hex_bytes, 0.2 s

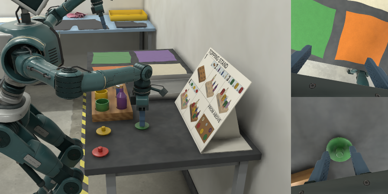R -10 616 1132, 0 100 2, 3 2 -100, 40. L -241 392 1891, 24 97 4, 16 0 -99, 110. Base. Camera 1448, 0 41 91, 100 -1 0

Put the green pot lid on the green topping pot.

7FF80084B800800800A1F800800800800800800000800800800
